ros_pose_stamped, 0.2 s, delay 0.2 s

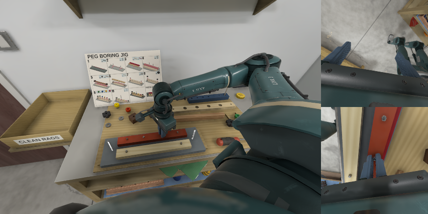R 353 -243 60, 0 0 -100, 100 -3 0, 8. L 271 514 289, 0 0 -100, 0 -100 0, 110. Base. Head -36 42. Camera 97 -49 501, 60 -44 -67, -59 -81 0
right_pose: {position: {x: 0.3530, y: -0.2429, z: 0.0600}, orientation: {x: 0.718, y: 0.696, z: -0.001, w: 0.001}}
right_gripper: {position: 0.0079}
left_pose: {position: {x: 0.2710, y: 0.5136, z: 0.2889}, orientation: {x: 1.000, y: 0.000, z: 0.000, w: 0.000}}
left_gripper: {position: 0.1100}
base: {forward: 0.0000, left: 0.0000, turn_left: 0.000}
head: {pan: -0.626, tilt: 0.731}

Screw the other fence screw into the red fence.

right_pose: {position: {x: 0.3533, y: -0.2428, z: 0.0600}, orientation: {x: 0.782, y: 0.623, z: -0.001, w: 0.001}}
right_gripper: {position: 0.0229}
left_pose: {position: {x: 0.2711, y: 0.5136, z: 0.2888}, orientation: {x: 1.000, y: 0.000, z: 0.000, w: 0.000}}
base: {forward: -0.0002, left: -0.0001, turn_left: 0.000}
